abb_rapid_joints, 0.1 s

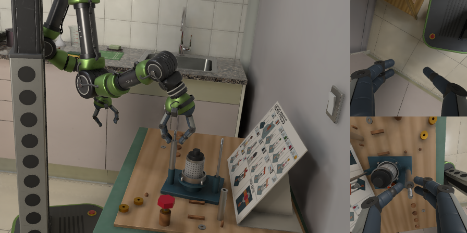R joints 57 4 115 19 -86 152, 348 -568 1006, -4 2 -100, -91 41 4, 22, tips 0 -20 145, 12 19 146, -12 19 146. L joints 3 -29 100 0 -97 0, 232 228 742, 25 1 -97, -97 -5 -25, 59, tips 0 39 145, 12 -37 146, -12 -37 146. Torso joints 728. Base. Camera 5 -1633 1500, 28 89 -35, 96 -27 9
T_ROB_R: MoveAbsJ [56.8,4.5,114.6,19.4,-86.2,151.7], vmax, fine, tool0;
T_ROB_R: g_MoveTo 21.6;
T_ROB_R: Set_thumb [0.0,-20.0,145.0];
T_ROB_R: Set_index [11.5,18.7,146.4];
T_ROB_R: Set_middle [-11.5,18.7,146.3];
T_ROB_L: MoveAbsJ [2.7,-28.6,99.6,-0.1,-96.7,0.0], vmax, fine, tool0;
T_ROB_L: g_MoveTo 59.5;
T_ROB_L: Set_thumb [0.0,39.2,145.2];
T_ROB_L: Set_index [11.5,-37.4,146.5];
T_ROB_L: Set_middle [-11.5,-37.4,146.5];
Set_torso [728.0];
Set_base [0.0,0.0,0.0];

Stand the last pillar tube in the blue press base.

T_ROB_R: MoveAbsJ [58.3,6.6,114.3,20.3,-88.6,150.9], vmax, fine, tool0;
T_ROB_R: g_MoveTo 24.3;
T_ROB_R: Set_thumb [0.0,-21.7,145.0];
T_ROB_R: Set_index [11.5,20.0,146.4];
T_ROB_R: Set_middle [-11.5,20.5,146.3];
T_ROB_L: g_MoveTo 59.6;
T_ROB_L: Set_thumb [0.0,39.4,145.2];
T_ROB_L: Set_index [11.5,-37.8,146.5];
T_ROB_L: Set_middle [-11.5,-37.8,146.5];
Set_base [-0.1,-0.1,0.0];
